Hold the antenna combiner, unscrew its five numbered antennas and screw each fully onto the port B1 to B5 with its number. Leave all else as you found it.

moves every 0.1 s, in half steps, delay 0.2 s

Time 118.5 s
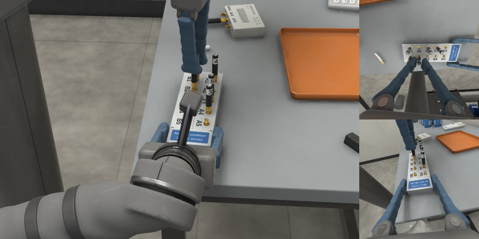C539 R501645420514542590599500485069e411639364 L503632449500600500488500401014e537539519

L500500500500358500500
L500500500500358500500
L500500500500358500500
L500500500500358500500
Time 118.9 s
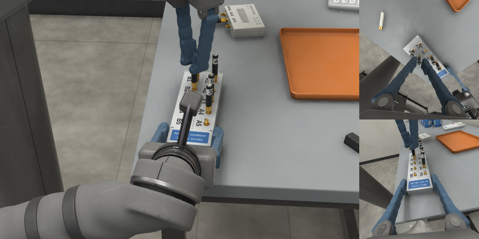C539 R501645420514542590599500485069e411639364 L503632449500600500568500426014e538545521

L500500500500356500500
L500502500501356498500
L500502500501358498500
L500500500500358500500
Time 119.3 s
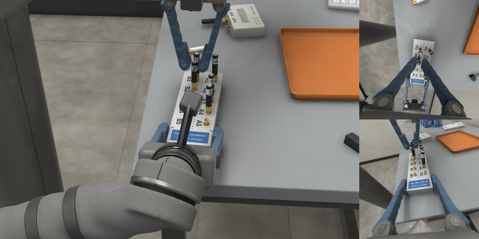C539 R501645420514542590599500485069e411639364 L503632449500600500600500503014e539552523

L500500500500358500500
L500500500500358500500
L500500500500358500500e502536501
L500500500501358498500
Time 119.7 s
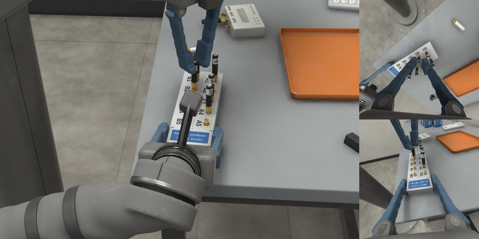C539 R501645420514542590599500485069e411639364 L503632449500600500563500578014e540559524

L500500500501358498500
L500500500500358500500
L500500500500358500500
L500500500500358500500
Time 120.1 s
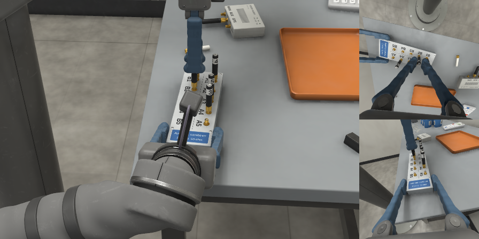C539 R501645420514542590599500485069e411639364 L503632449500600500482500598014e540566524

L500502500500366500500
L500502500500406500500
L500500500500452500500
hold
